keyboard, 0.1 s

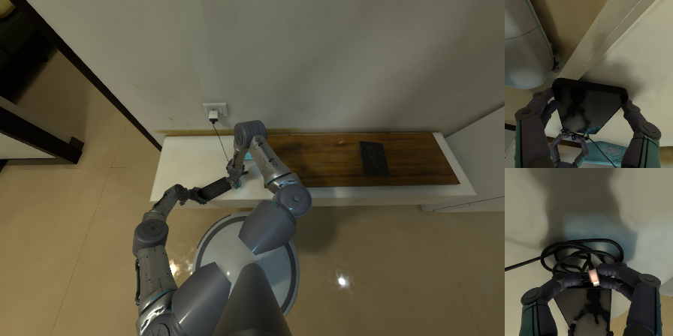R -95 824 292, -15 99 0, 48 8 -88, 16, tips 0 -13 83, 8 14 84, -8 15 84. L -248 817 222, 37 91 20, -56 4 83, 69, tips 0 41 96, 8 -41 97, -8 -37 97. Camera 831, 0 91 41, 100 0 0

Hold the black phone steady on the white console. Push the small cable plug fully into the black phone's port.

R> f2 q1 z2 thumb 0 -4 2 index 0 2 1 middle 0 3 2 L> x15
